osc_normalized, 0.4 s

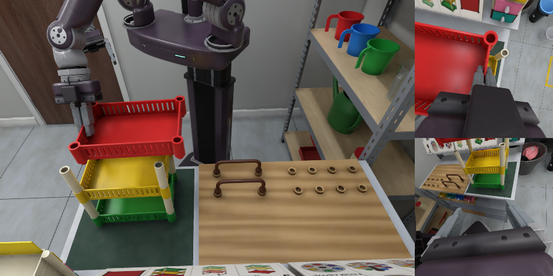R 281 -206 325, 41 70 -59, 82 -56 -10, 94. L 566 70 356, 40 31 -86, 55 -83 -4, 8. Base. Camera 813 590 803, -59 -38 -71, -52 86 -3

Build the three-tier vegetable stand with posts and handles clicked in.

[0.000, 0.000, 0.000, 0.000, 0.000, 0.000, -1.00, 0.148, -0.214, -0.033, -0.010, -0.017, 0.002, 1.00, 0.000, 0.000, 0.000]
